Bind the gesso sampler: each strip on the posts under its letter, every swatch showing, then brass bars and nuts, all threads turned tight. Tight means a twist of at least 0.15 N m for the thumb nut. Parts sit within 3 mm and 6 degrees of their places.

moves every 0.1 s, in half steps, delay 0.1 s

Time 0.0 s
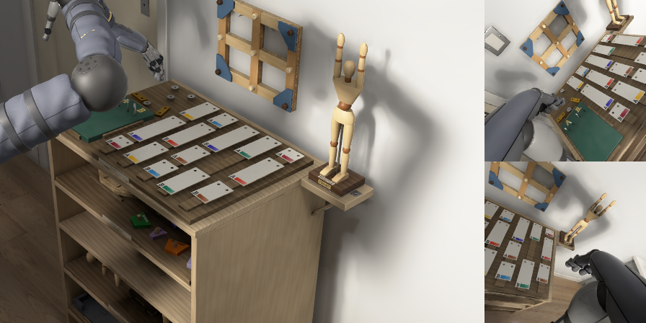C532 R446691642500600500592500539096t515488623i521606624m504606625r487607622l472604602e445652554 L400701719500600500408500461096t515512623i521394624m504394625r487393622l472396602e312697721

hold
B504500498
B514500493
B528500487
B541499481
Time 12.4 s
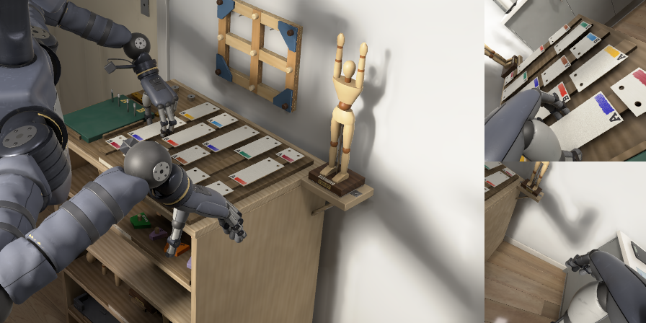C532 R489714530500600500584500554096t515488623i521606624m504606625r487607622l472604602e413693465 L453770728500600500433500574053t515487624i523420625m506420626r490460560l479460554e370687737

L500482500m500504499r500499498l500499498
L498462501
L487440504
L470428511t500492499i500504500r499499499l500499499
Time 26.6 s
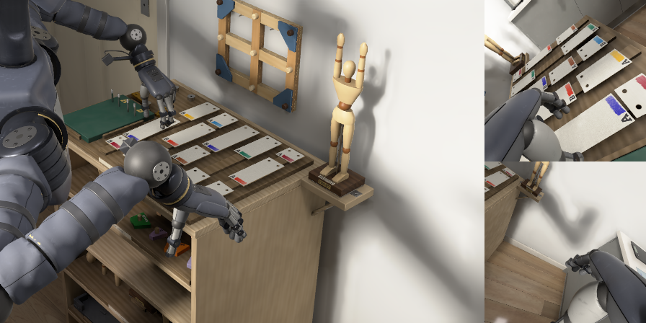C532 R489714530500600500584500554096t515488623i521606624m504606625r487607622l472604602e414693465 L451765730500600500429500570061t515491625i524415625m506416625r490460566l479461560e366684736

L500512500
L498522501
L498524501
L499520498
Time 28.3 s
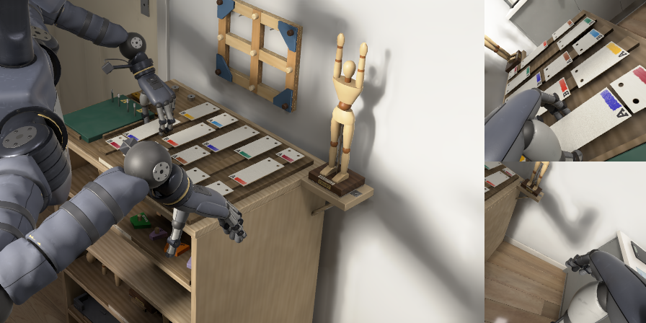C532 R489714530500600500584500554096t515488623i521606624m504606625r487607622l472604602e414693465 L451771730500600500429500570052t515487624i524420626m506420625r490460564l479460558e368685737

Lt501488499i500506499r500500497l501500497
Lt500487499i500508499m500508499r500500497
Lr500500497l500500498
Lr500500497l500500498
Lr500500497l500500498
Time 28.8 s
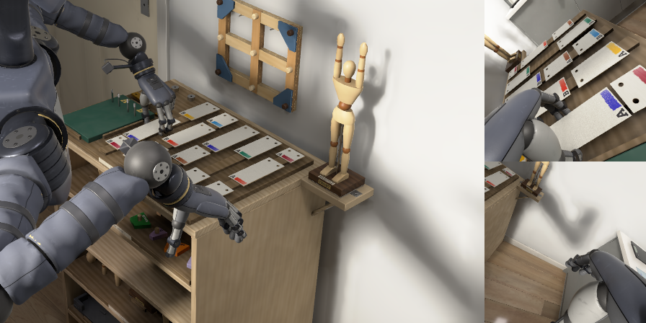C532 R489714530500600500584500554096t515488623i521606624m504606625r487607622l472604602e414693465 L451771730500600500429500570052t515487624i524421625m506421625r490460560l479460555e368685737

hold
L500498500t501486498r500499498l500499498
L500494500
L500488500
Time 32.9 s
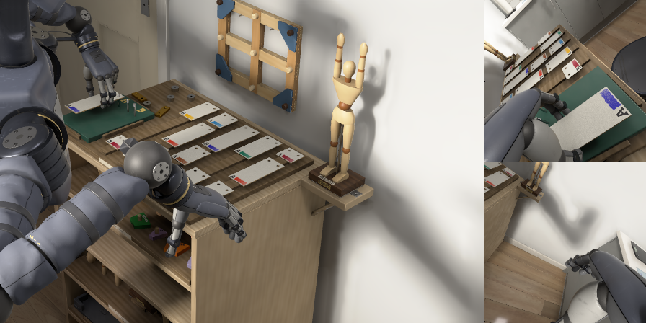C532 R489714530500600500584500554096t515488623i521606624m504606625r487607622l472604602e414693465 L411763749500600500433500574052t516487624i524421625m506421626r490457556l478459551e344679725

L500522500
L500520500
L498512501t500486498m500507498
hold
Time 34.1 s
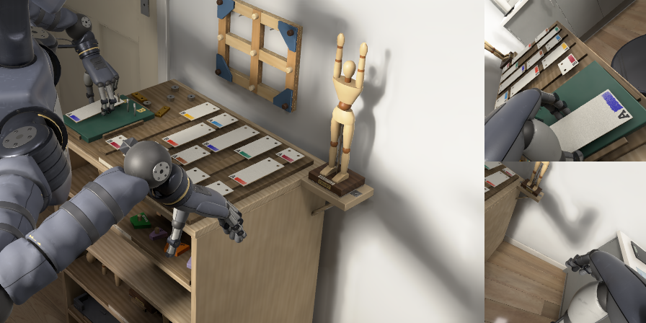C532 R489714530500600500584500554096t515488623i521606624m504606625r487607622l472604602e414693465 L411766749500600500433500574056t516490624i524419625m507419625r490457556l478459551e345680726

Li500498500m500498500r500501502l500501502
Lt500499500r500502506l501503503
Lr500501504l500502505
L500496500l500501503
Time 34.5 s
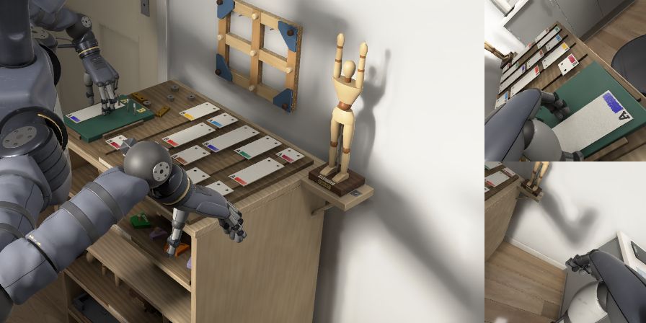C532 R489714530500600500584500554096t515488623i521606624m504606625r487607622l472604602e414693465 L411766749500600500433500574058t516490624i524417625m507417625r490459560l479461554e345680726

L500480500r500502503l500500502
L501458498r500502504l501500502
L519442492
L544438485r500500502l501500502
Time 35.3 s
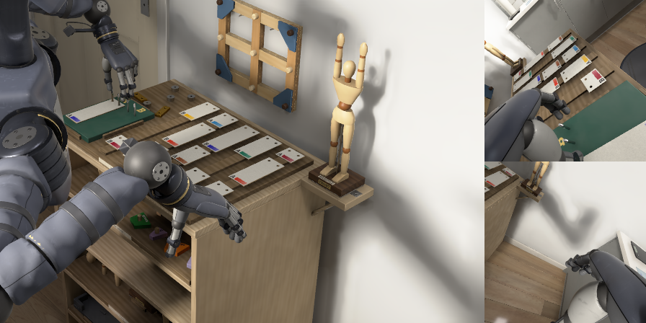C532 R489714530500600500584500554096t515488623i521606624m504606625r487607622l472604602e414693465 L430752742499600500433500574058t515490624i524417625m507417625r490460565l479461559e351679729

L598506465
L598504465
L599504467
L599506467
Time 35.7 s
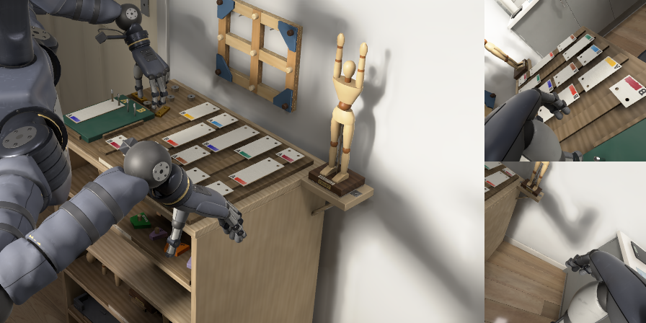C532 R489714530500600500584500554096t515488623i521606624m504606625r487607622l472604602e414693465 L452754734499600499433500574058t515490624i524417625m507417625r490460566l479461559e365684736

L599506467
L599504467
L598504465
L598504465
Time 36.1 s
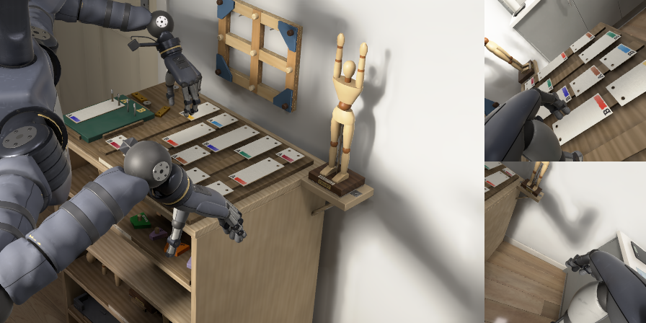C532 R489714530500600500584500554096t515488623i521606624m504606625r487607622l472604602e414693465 L476755726499600499433500574058t515490624i524417625m507417625r490460566l479461559e383691739

L597506467e590522501
L597508467e588516495
L593518469e586516489
L583530471
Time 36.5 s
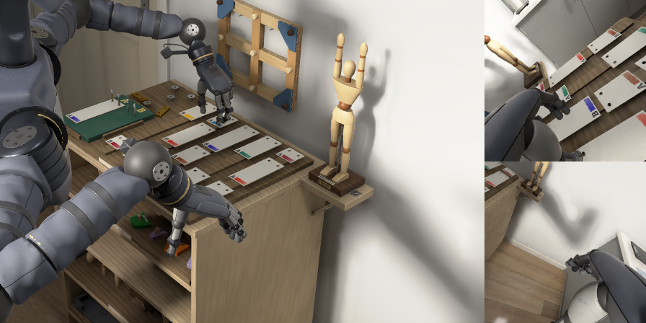C532 R489714530500600500584500554096t515488623i521606624m504606625r487607622l472604602e414693465 L494757720499600499433500574058t515490624i524417625m507417625r490460566l479461559e404695738

L555540480
L526542490
L508526498
hold
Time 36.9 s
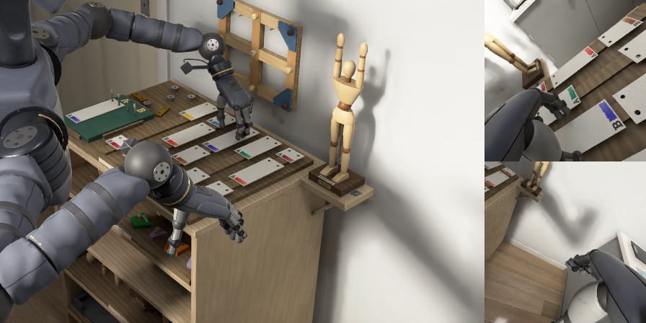C532 R489714530500600500584500554096t515488623i521606624m504606625r487607622l472604602e414693465 L503765717499600499433500574058t515490624i524417625m507417625r490460566l479461559e412699736

hold
hold
L501510502t500501500i500498500m500498500
L501522504502502499500
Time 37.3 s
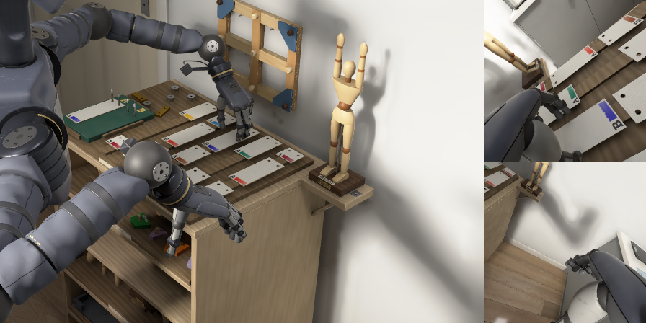C532 R489714530500600500584500554096t515488623i521606624m504606625r487607622l472604602e414693465 L503766717500600500433500574058t515490624i524417625m507417625r490460566l479461559e412700736

L501524502
L501520502500500500500t500501500
L500514500
L500508500
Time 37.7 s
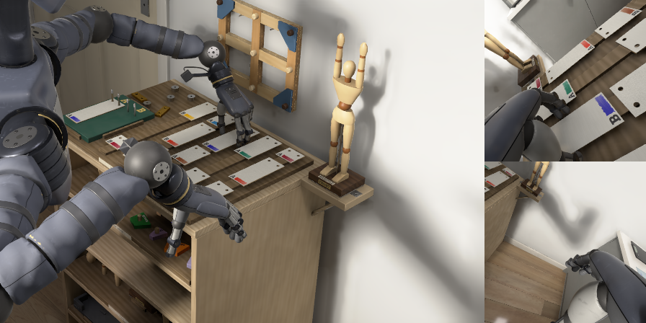C532 R489714530500600500584500554096t515488623i521606624m504606625r487607622l472604602e414693465 L503770717500600500433500574061t515491624i524415625m507415625r490460566l479461559e413701735

hold
hold
Lt500496500i500504500m500504500
Lt500495500i500505500m500505500
Lt500495500i500505500m500505500
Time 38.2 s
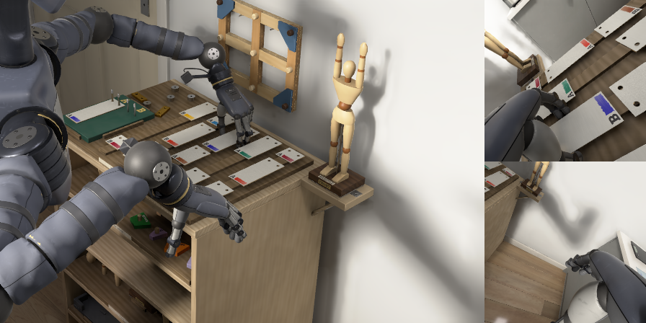C532 R489714530500600500584500554096t515488623i521606624m504606625r487607622l472604602e414693465 L503770717500600500433500574055t515488624i524418625m507418625r490460566l479461559e413702735

Lt500501500i500505500m500505500
Lt500499500i500501500m500501500
Lt501492500i499502500m500502500r500500499l500500499
Lt501486499i499503500m500503499r500500497l501500497
Lt501485499i499505500m500505499
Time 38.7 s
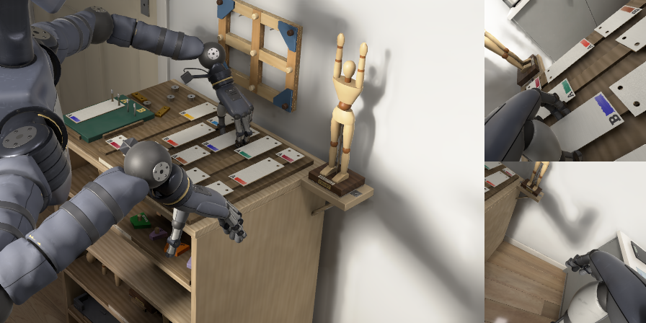C532 R489714530500600500584500554096t515488623i521606624m504606625r487607622l472604602e414693465 L503770717500600500433500574053t515487625i524420625m507420625r490460565l478461559e413702735

Lt501486498i500508499m499507498r500500497l501499497
Lr500500497
Lr500500497l500500498
Lm500507499r500500497l500500498
hold
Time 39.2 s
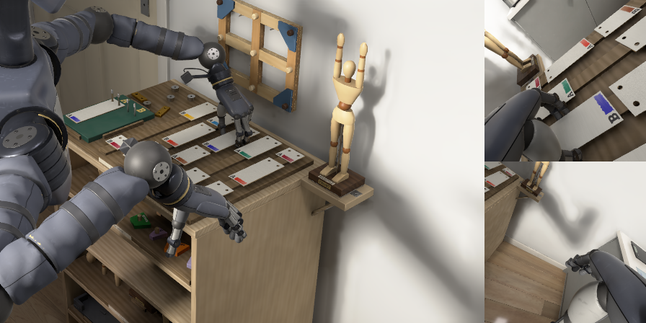C532 R489714530500600500584500554096t515488623i521606624m504606625r487607622l472604602e414693465 L503771717500600500433500574052t515487624i524420625m506420625r491460560l479460555e413702735

Lt500486498m500506499r500499497l500499498
L500494500
L500484500
L498466501r499499499l500499499
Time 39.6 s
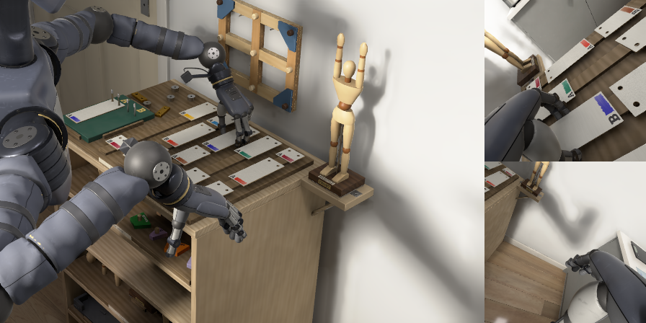C532 R489714530500600500584500554096t515488623i521606624m504606625r487607622l472604602e414693465 L503769717500600500433500574052t514487624i524420625m506420625r491459557l479459552e413701735

L494452500
L472438504
L445432510r500498499
L417448516
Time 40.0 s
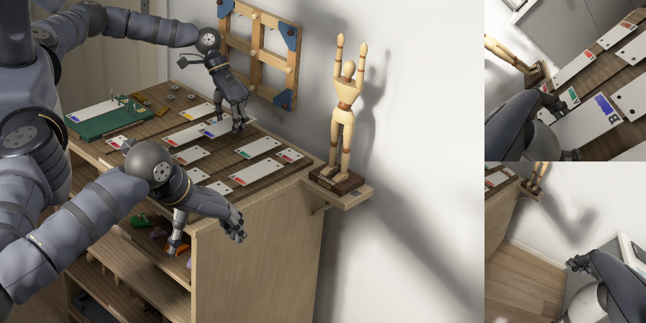C532 R489714530500600500584500554096t515488623i521606624m504606625r487607622l472604602e414693465 L494755719500600500433500574052t514487624i524420625m506420625r490458556l478459551e405696738

L399474519
L394492521
L394500521
L394500521
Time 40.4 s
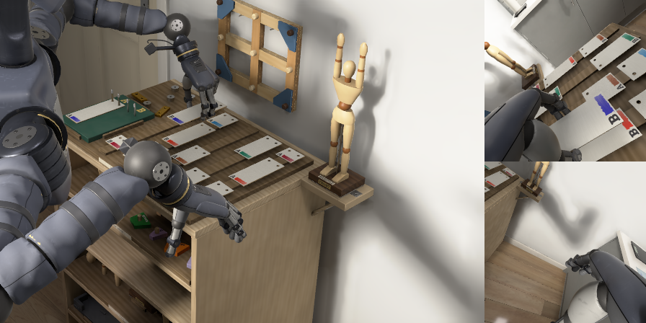C532 R489714530500600500584500554096t515488623i521606624m504606625r487607622l472604602e414693465 L474753723500600500433500574052t514487624i524420625m506420625r490457556l478459551e383690739

L393500519
L393502519e407470481
L394502521
L394500521
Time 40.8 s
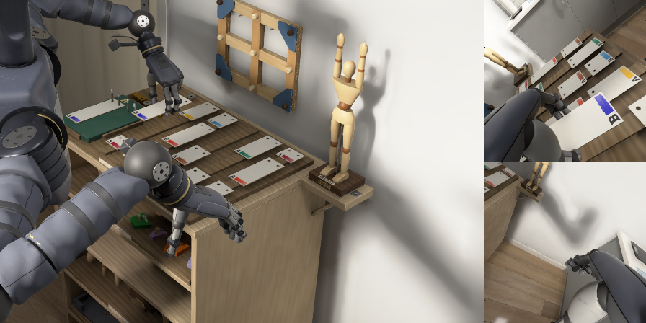C532 R489714530500600500584500554096t515488623i521606624m504606625r487607622l472604602e414693465 L451753727500600500433500574052t514487624i524420625m506420625r490457556l478459551e362683735

L394502521
L395504520
L401506519
L423514514
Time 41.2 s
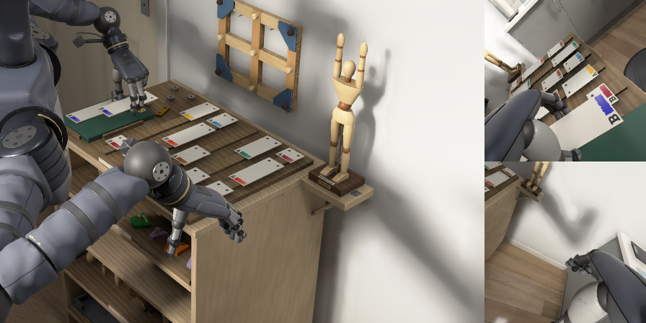C532 R489714530500600500584500554096t515488623i521606624m504606625r487607622l472604602e414693465 L428754732500600500433500574052t514487624i524420625m506420625r490457556l478459551e346677726

L448520509
L476516505
hold
hold
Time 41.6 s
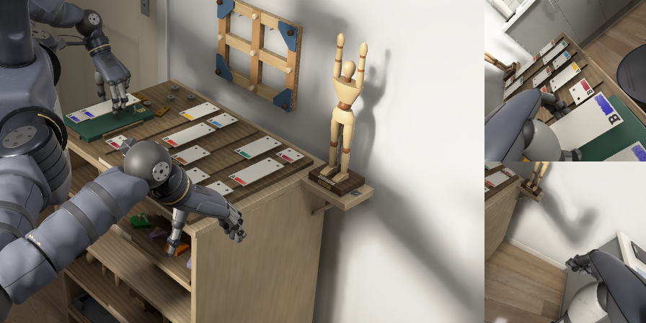C532 R489714530500600500584500554096t515488623i521606624m504606625r487607622l472604602e414693465 L421757733500600500433500574052t514487624i524420625m506420625r490457556l478459551e343676724

hold
L498504501
L499508502500498500500
L501508502
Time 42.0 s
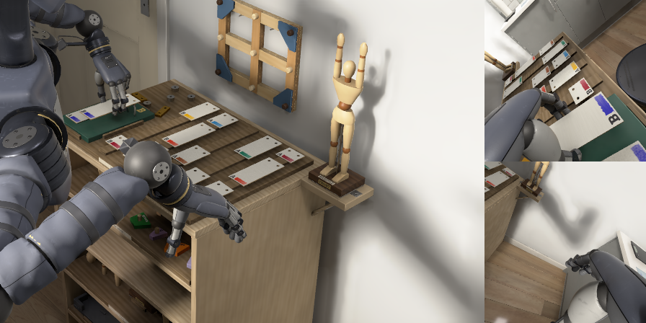C532 R489714530500600500584500554096t515488623i521606624m504606625r487607622l472604602e414693465 L421758733500600500433500574052t514487624i524420625m506420625r490457556l478459551e343677724

L500506500
L500504500
L500504500
Lt502486498i499507499
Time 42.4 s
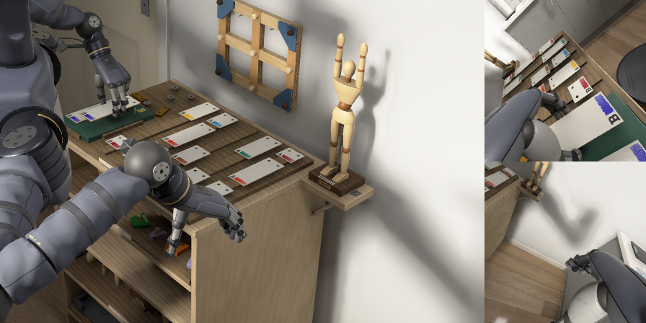C532 R489714530500600500584500554096t515488623i521606624m504606625r487607622l472604602e414693465 L421759733500600500432500574052t514487624i524420625m506420625r490457556l478459551e343677724

L500504500
hold
hold
hold
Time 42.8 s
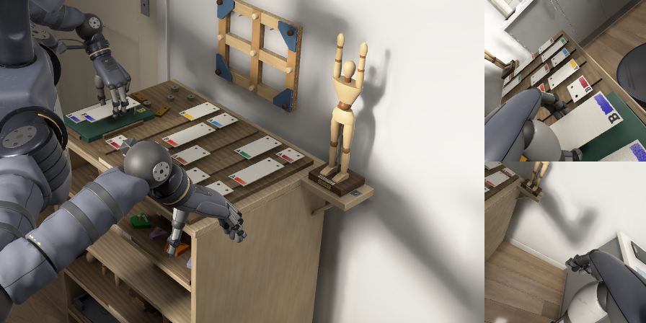C532 R489714530500600500584500554096t515488623i521606624m504606625r487607622l472604602e414693465 L421760733500600500432500574052t515487624i524420625m506420625r490457556l478459551e343677724

L500508500
L500516500
L500520500
L500522500
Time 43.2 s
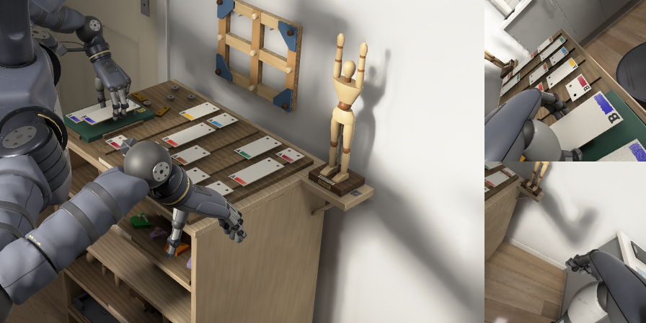C532 R489714530500600500584500554096t515488623i521606624m504606625r487607622l472604602e414693465 L421763733500600500432500574052t515487624i524420625m506420625r490457556l478459551e344677725

L500522500
L500518500
L500510500
L500504500
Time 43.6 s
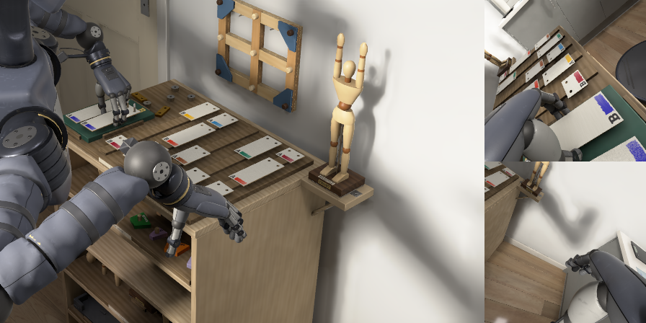C532 R489714530500600500584500554096t515488623i521606624m504606625r487607622l472604602e414693465 L421767733500600500432500574052t515487624i524420625m506420625r490457556l478459551e346678726

Lt500486498m500506499
hold
Lt500490499i499505499m500504499
L500498500t500497500i500502500m500502500
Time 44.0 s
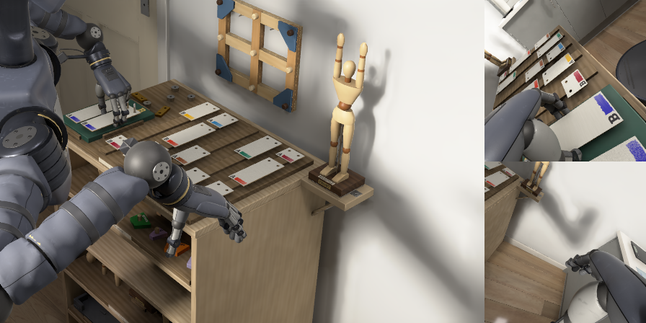C532 R489714530500600500584500554096t515488623i521606624m504606625r487607622l472604602e414693465 L421767733500600500432500574052t515487624i524420625m506420625r490457556l478459551e346678726

Lt501501500i500499500m500499500
Lt501502500i500498500m500498500
Lt500503500i500497500m500497500
L500498500t500502500
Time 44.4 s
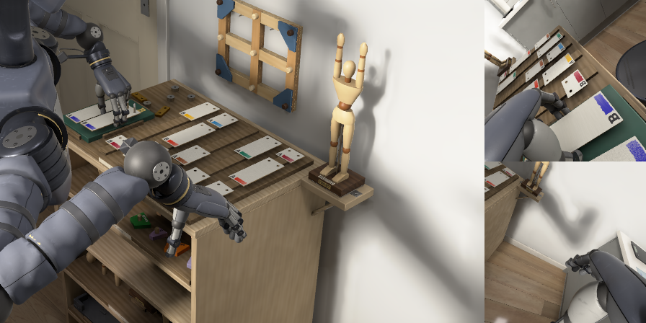C532 R489714530500600500584500554096t515488623i521606624m504606625r487607622l472604602e414693465 L421766733500600500432500574057t515489624i524418625m506418625r490457556l478459551e346678726

Lr500501502l500501502
L500496500r500503503l500501504
L500478500r500501505l500501503
L504456499r500501503l501501505
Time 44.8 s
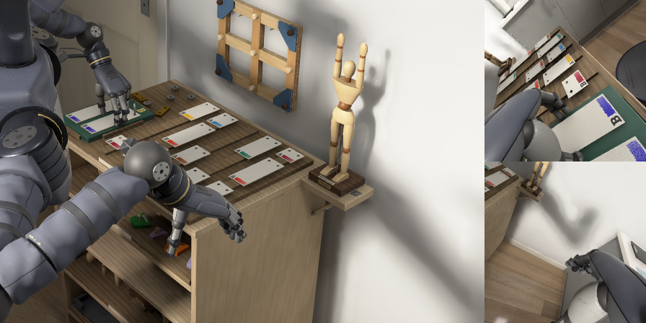C532 R489714530500600500584500554096t515488623i521606624m504606625r487607622l472604602e414693465 L421764733500600500432500574059t515491624i524417625m506417625r490459559l478460555e345678726

L525442493r500500502
L550440487r500500502l501501503
L578462481r500500502l500500502
L600490477r500500502
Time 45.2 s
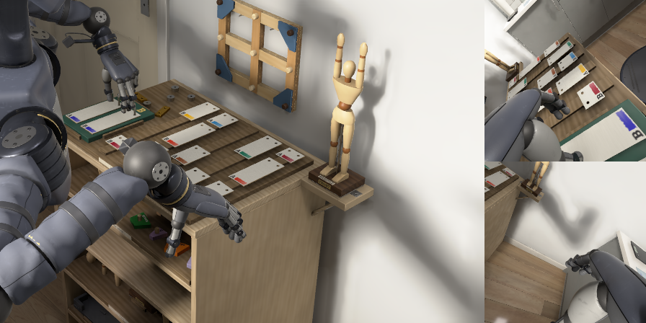C532 R489714529500600500584500554096t515488623i521606624m504606625r487607622l472604602e414693465 L434753730500600500432500574059t515491624i524417625m506417625r490459563l479461559e348677728

L608504477r500500502l500500501
L608508477r500500502
L605510475r500500502
L603512474
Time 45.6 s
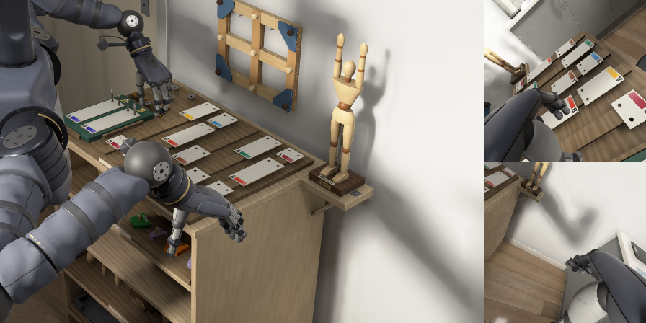C532 R489714530500600500584500554096t515488623i521606624m504606625r487607622l472604602e414693465 L454755725499600500432500574059t515491624i524417625m506417625r490459565l478461560e366684736

L599522475499502498500
L592532479
L563542486
L529542493
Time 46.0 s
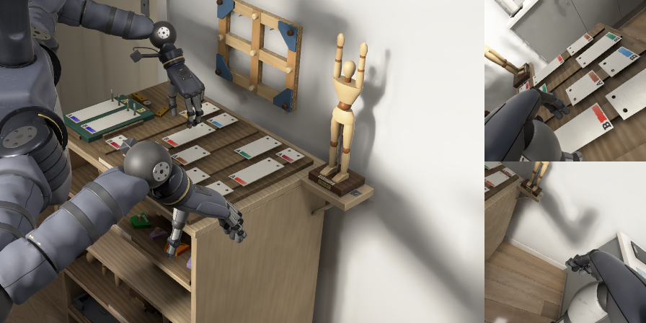C532 R489714530500600500584500554096t515488623i521606624m504606625r487607622l472604602e413693465 L474763721499600499433500574059t515491624i524417625m506417625r490459566l478461560e384692739

L508528498
hold
hold
hold
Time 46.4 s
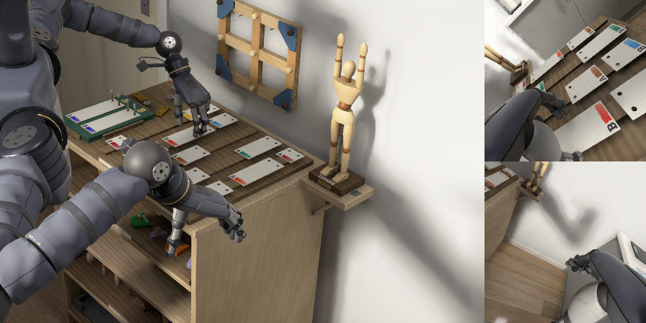C532 R489714530500600500584500554096t515488623i521606624m504606625r487607622l472604602e414693465 L474765720500600500433500574059t515491624i524417625m506417625r490459566l478461560e386693740

L501510502i500499500m500498500
L501520502
L501522502i500499500m500499500
L500520500
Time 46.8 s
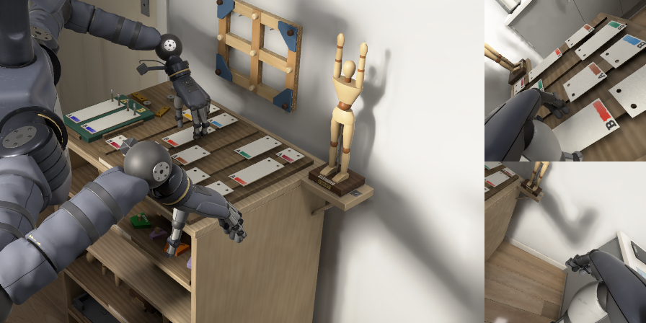C532 R489714530500600500584500554096t515488623i521606624m504606625r487607622l472604602e414693465 L474768721500600500433500574060t515491624i524416625m506415625r490459566l478461560e387694739

L500514500
L500508500
L500504500
hold
